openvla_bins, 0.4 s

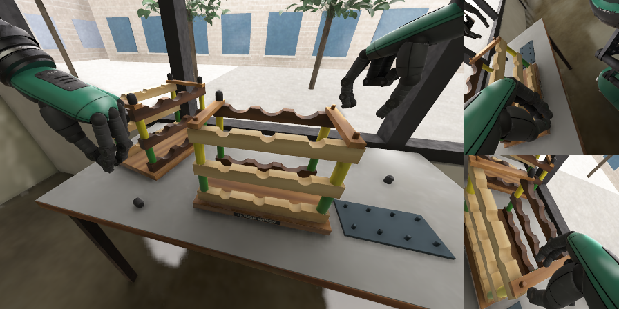R 240 -89 294, 0 82 57, -45 -51 73, 41, tips 14 19 125, 24 75 125, 6 74 125, -10 40 66, -21 39 60. L -200 11 264, 0 83 56, -100 -3 4, 0, tips 15 -43 124, 24 -52 125, 6 -51 125, -10 -41 60, -22 -40 55. Base. Head -1 20. Camera 1203, 0 -83 -56

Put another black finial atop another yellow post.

128 128 128 128 128 128 109 128 128 128 128 128 128 128 128 128 128 128 128 128 128 128 128 128 128 128 128 128 76 127 154 132 127 95 131 127 137 102 128 128 130 128 128 129 128 128 128 128 128
